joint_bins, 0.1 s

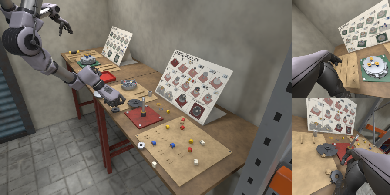R joints -41 5 87 -50 -40 123, 145 -377 39, 19 8 -98, 22 -97 -3, 27, tips 15 17 108, 24 76 110, 5 43 74, -11 40 66, -27 38 59. L joints 21 21 80 23 -65 -4, 592 425 260, 0 0 -100, -100 0 0, 96, tips 15 12 123, 26 -105 124, 5 -106 125, -16 -106 122, -40 -102 103. Torso joints 742. Base. Camera -552 -935 594, 77 40 -50, 46 -89 0

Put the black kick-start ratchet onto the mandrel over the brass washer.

128 128 127 128 128 129 74 128 128 128 128 128 128 128 128 128 128 128 128 128 128 128 128 128 128 128 128 128 255 128 128 128 128 128 128 128 128 128 128 128 128 128 128 128 128 128 128 128
